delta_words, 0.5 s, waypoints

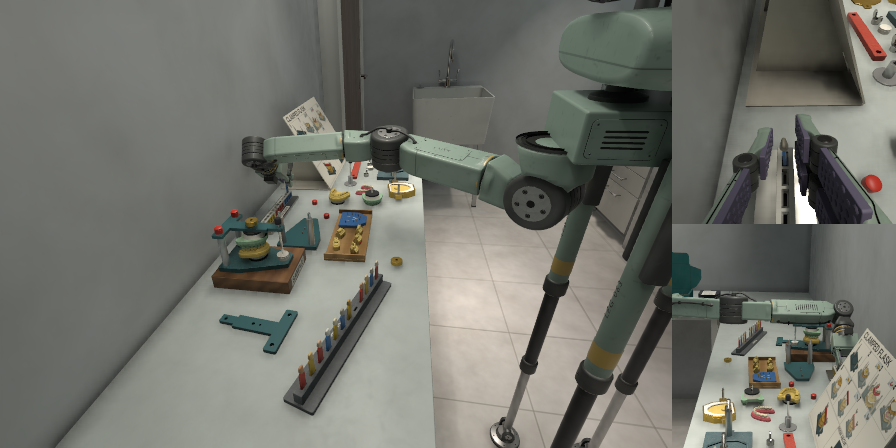R -195 423 1104, 17 63 76, 98 0 -21, 20. Base. Camera 503, -3 48 88, 100 5 0

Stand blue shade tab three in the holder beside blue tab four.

R left 4 up 105 near 24 ccw 8 B500500500
